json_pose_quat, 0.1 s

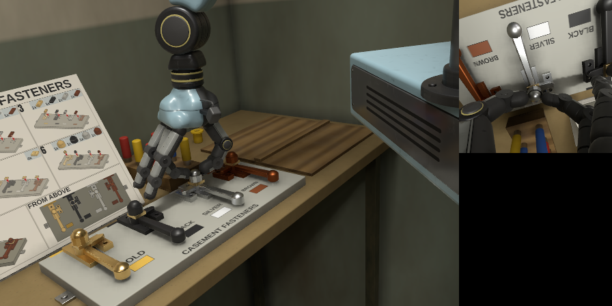R 436 464 60, -3 6 -100, -44 89 7, 20, tips 0 -24 158, 30 104 172, 0 20 160, -30 105 172. Base. Camera -372 403 401, 94 -1 -35, -6 -99 -11
{"arm": {"position": [0.436, 0.464, 0.060], "rotation": [0.008, 0.228, -0.973, -0.035], "gripper": 0.020, "thumb": [0.000, -0.024, 0.158], "index": [0.030, 0.104, 0.172], "middle": [0.000, 0.020, 0.160], "ring": [-0.030, 0.105, 0.172]}, "base": [0.000, 0.000, 0.000]}

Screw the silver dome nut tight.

{"arm": {"rotation": [0.016, 0.460, -0.887, -0.033], "gripper": 0.025, "thumb": [0.000, -0.025, 0.158], "index": [0.030, 0.110, 0.169], "middle": [0.000, 0.022, 0.160], "ring": [-0.030, 0.109, 0.168]}}
